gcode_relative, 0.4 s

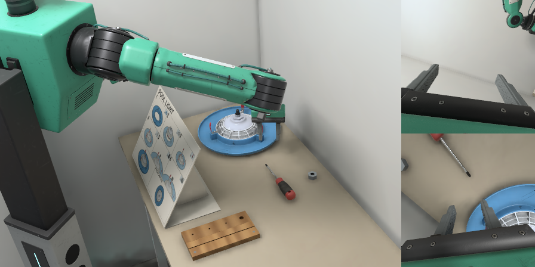R 523 -479 98, 0 0 -100, -33 94 0, 48. L 412 -59 407, 57 -78 27, 14 -23 -96, 110. Base. Camera -864 -1083 1202, 69 44 -58, 47 -88 -10

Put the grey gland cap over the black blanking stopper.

T1 G91 G1 X-28.5 Y-87.7 Z-21.0 A0.0 B-0.2 C-40.7 S48.1
